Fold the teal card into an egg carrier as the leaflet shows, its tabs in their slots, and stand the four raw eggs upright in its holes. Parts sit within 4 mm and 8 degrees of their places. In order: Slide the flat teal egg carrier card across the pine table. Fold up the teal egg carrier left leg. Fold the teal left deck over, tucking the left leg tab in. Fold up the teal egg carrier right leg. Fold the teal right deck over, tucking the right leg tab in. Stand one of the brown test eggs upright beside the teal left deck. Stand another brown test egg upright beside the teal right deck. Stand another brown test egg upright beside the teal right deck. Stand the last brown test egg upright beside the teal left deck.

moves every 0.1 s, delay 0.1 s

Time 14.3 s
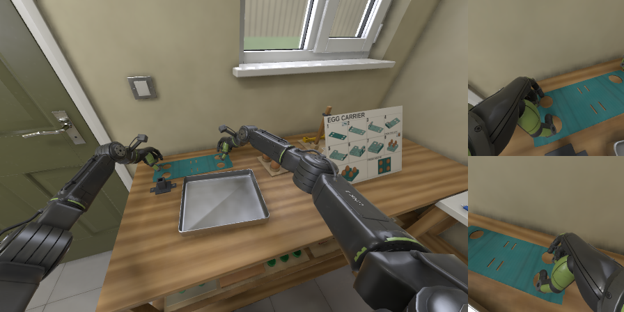C538 R478619405452587486472500596025t516519606i516575608m506543574r490541566l479539560e551573325 L419619388548587514528500404025t516481607i516425608m506456574r490460566l479461560e404581281

R500518499 L506521501
R500517498500499500500 L503518500
R501514498 L502516499
R501511498 L501514498500500500500
R500506498 L501508498
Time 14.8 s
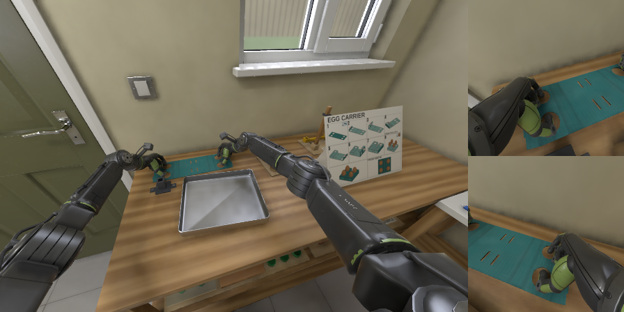C538 R479628406452587485471500596025t516519606i516575608m506543574r490541566l479539560e548577324 L420629389548587514527500404025t516481607i516425608m506456574r490460566l479461560e409584282

R500502498
hold
Lr500500501
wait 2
R501498497
Rr499499499
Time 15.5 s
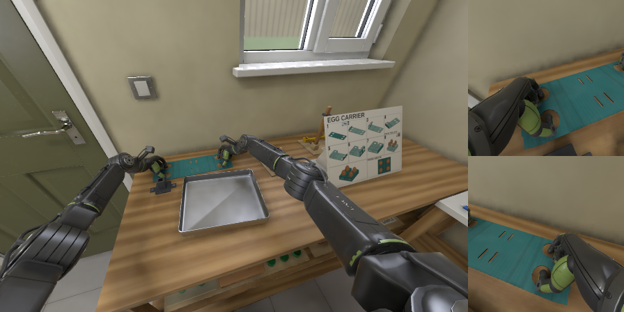C538 R478630406452587486471500596025t516519606i516575608m506543574r490541566l479539560e546578324 L420631389548587513527500404025t516481607i516425608m506456574r490460566l479461560e410585283

R501498497
L500499498
Lr500499500
Rr501501500
hold
R500500498 L500501498
R500501499
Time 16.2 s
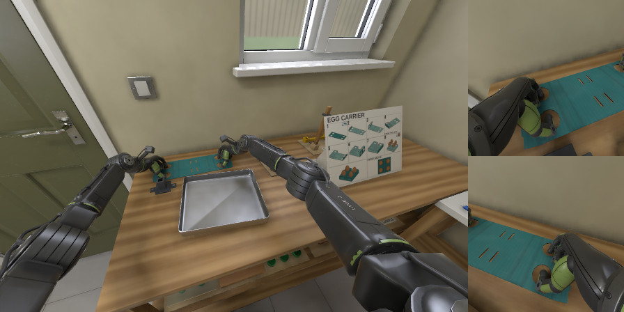C538 R479630405452587485471500596025t517519606i516575608m506543574r490540566l479539560e547578324 L420631389548587513527500404025t516481607i516425608m506456574r490459566l479461560e410585283

R500501499
hold
Rr499500501
hold
Rt500504500i500495500 Lt501496500i501505500
L501502498
R500501497i500495500 Lt500496500i500505500
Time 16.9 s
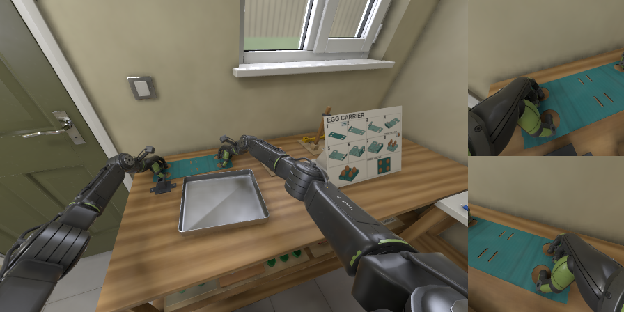C538 R479630406452587486471500596024t517520606i516574607m506543574r490540566l479539560e547579324 L420631389548587514527500404024t517480607i517426608m506456574r490459566l479461560e410585283

Ri501495500 Li500505500
Rt500502500i500495500 Lt500497500i500505500
Rt500503500i500495500 Li501505500
Rt500504500i500500499 Lt500497500i500505500
Rt500504500i500501500 Lt500497500i500500499
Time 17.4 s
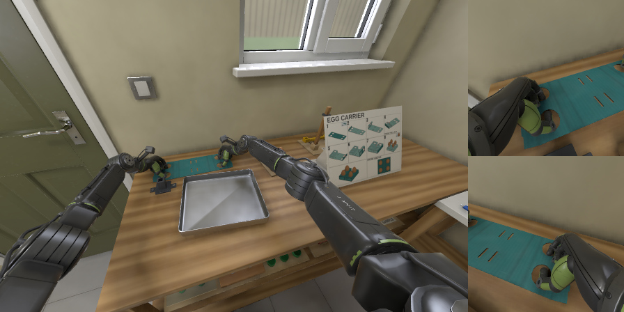C538 R479630406452587486471500596016t517524606i517567608m506543574r490540566l479539560e547579324 L420631389548587514527501404015t517475607i517434608m506456574r490460566l479461560e410585283

Rt501504500 Lt500497500i500500499
Lt500496500
Rt500503500
Lt500497499
Rt500499500i500499500 Lt500497499
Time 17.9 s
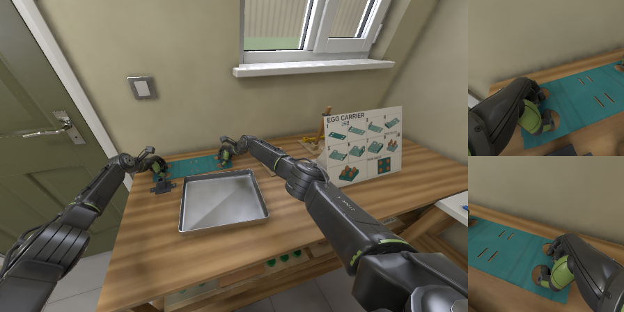C538 R479630406452587486471500596011t518529606i517568608m506543574r490540566l479539560e547579324 L420631389548587514527501404010t517470607i517434607m506456574r490459566l479461560e410585283

Rt500502498i501494498m500500498r501500498l500500499 Lt500498500
Rt501507497i502490496m500500497r501500497l501500497 Lt500500499i500503499
Rt501511495i502487494m500500497 Lt501495497i501507497m500500497r500500497l500500498
Rm500500497r500500497l501501497 Lt501490495i502511495
Rt501511496m500500497r500500497 Lt501489495i502511495m500500497r500500497l501500497
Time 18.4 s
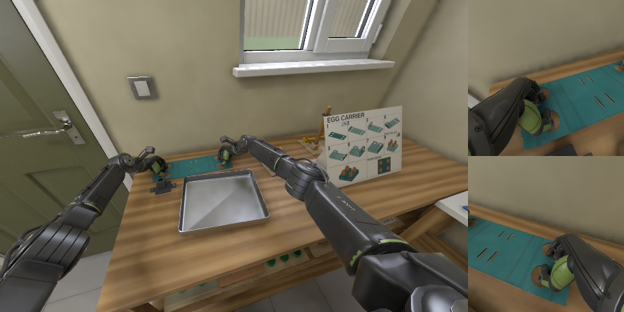C538 R479630406452587486471500596009t518531605i517566608m506543571r490540564l479539557e547579324 L420631389548587514527501404009t518469606i517435607m506456573r490459565l479461559e410585283

Rm500500497r500500497l500500498 Lt501488495i502512495m500500497r500500497
Rm500500497r500500497l500500498 Lm500500497r500500497l501499497
R500501498m500500497l500500498 Lm500500497r500500497
Rm500500497r500501497l500501498 Lm500500497r500500497l500500498
Lm500500497l500500498
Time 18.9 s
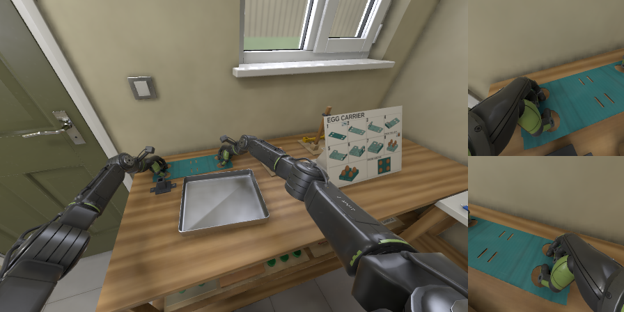C538 R479630406452587486471500596008t517531606i517566608m506543566r490540559l479540554e547579324 L420631389548587514527501404009t517469606i517435608m506456568r490459561l479460555e410585283

Rm500501497r500501498l500501498 Lm500500497r500499497l500500498
hold
Rr499501498 Lm500499498r500499498l500499498
hold
R500499498 L501500498m500499498r499499498
R500495498 L501496498
R500489498m500501500r500501499l500501499e504492502 L501489498
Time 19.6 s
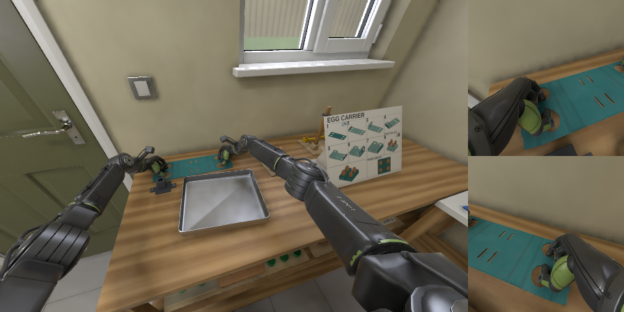C538 R479630406452587485471500596009t517531606i517566608m506544563r490542556l478541551e547578324 L420631389548587514527500404009t517469606i517435608m506455563r490458557l478459551e410585283

R500481498t501506497i502492496m500501499 L501481498t501490495i502510496r500499499l500499499
R500476498t501503498i501494498 L501476498t501494497i501506498
R500472497 L501473498t501495497i501505498
R500469497 L502469498e493486501
R501468496t500506498i501494498 L503468496
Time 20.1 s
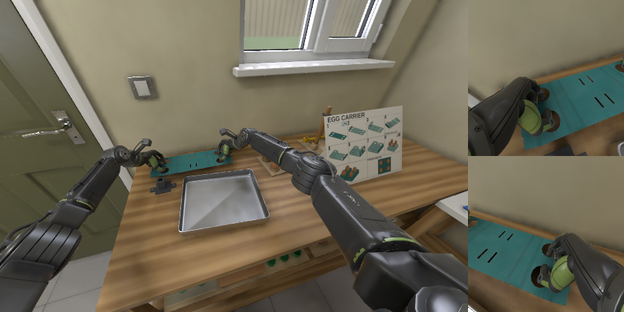C538 R479621405452587485471500596010t518530606i518565608m506545562r490543555l478542550e551573325 L420622389548587513527500404009t517469607i518435608m506455562r490457555l478458550e407582282

R503470491 L505470491
R509479481 L510479481
R514488472t501507498i501493497m500500501 L516488472t501494497i501506497
R517494467t501508497i501492496e541497492 L519495466t501492497i501507497
R518498465t501509496i501491495e540495490 L520498465t501491496i502508496
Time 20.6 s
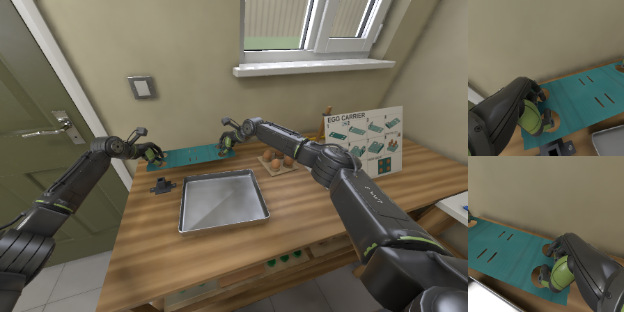C538 R483608398452587486471500596010t517531606i517565608m506545562r490543555l478542550e565567324 L424610381548587514527500404010t518470606i518435608m506455562r490457555l478458550e397581276

R518499464t502511496i502489495 L519500466t501490496i502510496
R517499465t502512495i502488494 L519501466t501488495i502511495
R517499466 L519500467t501487494e488504483
R515500469t502513494 L517500470499501500500
R511500476 L514500477
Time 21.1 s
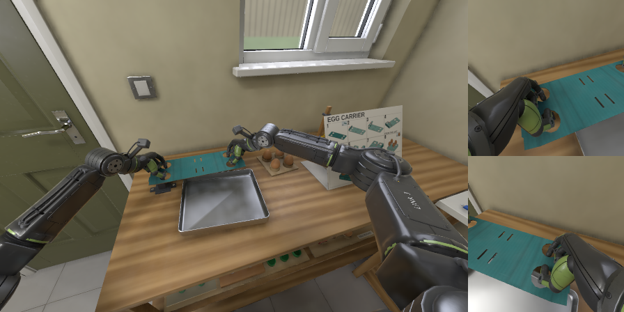C538 R493608380452587486471500596010t517531606i517565608m506545563r490543555l478542550e586565317 L434609363548587514527500404009t518469606i518435608m506455562r490457555l478458550e388587264

R507500483 L510500484
R502499492 L505499492
hold
R498499499 L500500500500500500500
hold
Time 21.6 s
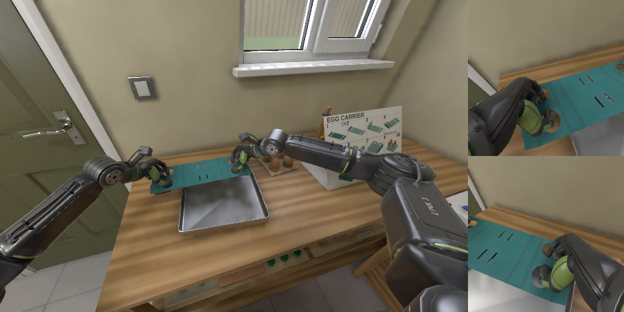C538 R497608373452587486471500596010t517531606i517565608m506545563r490543555l478542550e592565314 L438609356548587513527500404009t518469607i518435608m506455562r490457555l478458550e385588260

L501499500
B499499500
B495495500
B489488500
B481479501
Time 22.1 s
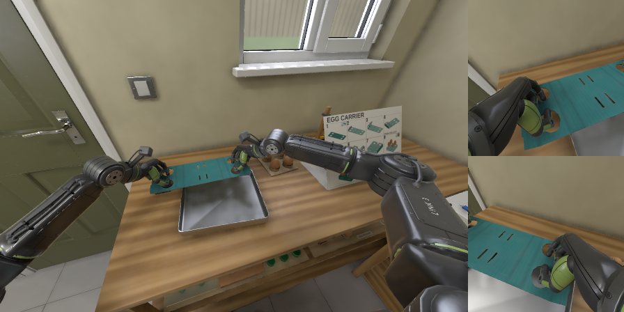C538 R497608372452587485471500596010t517531606i517565608m506545563r490543555l478542550e593565313 L438610356548587513527499404009t518469606i518435608m506455562r490457555l478458550e386588260

B474472501
B469466501
B464461500
B460456501
B457453501
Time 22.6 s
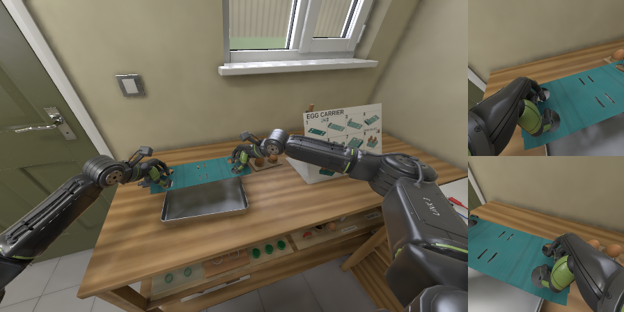C538 R497608372452587485471500596010t517531606i517565608m506545563r490543555l478542550e593565313 L438609355548587513527500404009t518469606i518435608m506455562r490457555l478458550e386588260

B456452501
B456452501
B457453501
B459455501
B462458501
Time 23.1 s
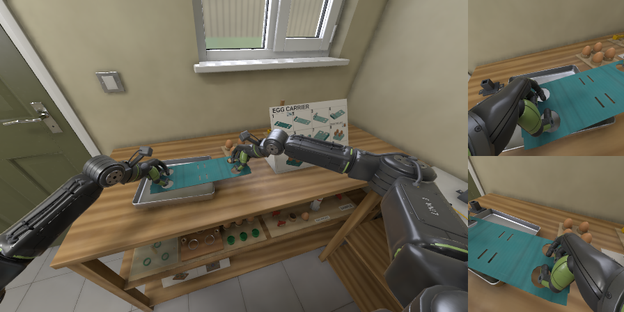C537 R497608372452587485471500596010t517531606i517565608m506545563r490543555l478542550e592565314 L438609356548587513527500404009t518469607i518435608m506455562r490457555l478458550e385588260

B465462501
B471468501
B478475501
B484483500
B491491500
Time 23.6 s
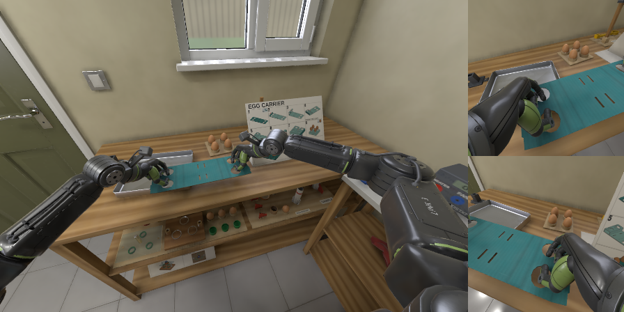C537 R496608373452586486471500596010t517531606i517565608m506545563r490543555l478542550e591565315 L437609356548587513527500404009t518469606i518435608m506455562r490457555l478458550e384588261

B497495500
B500491500
B499480500
B498468501
B498458501
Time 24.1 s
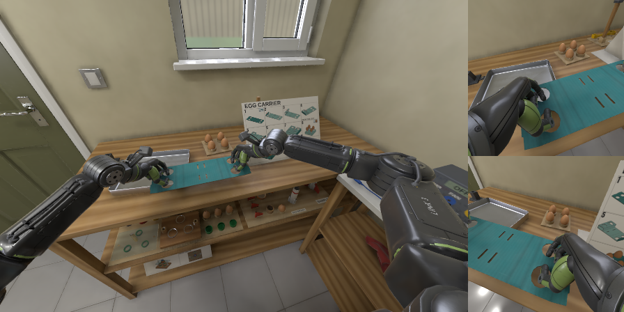C537 R498608373453587485471500596010t517531606i517565608m506545563r490543555l478542550e595565314 L439610356549586513527499404009t518469606i518435608m506455562r490457555l478458550e388588261

B498450500
B497445500
B497443501
B497443501
B497446501
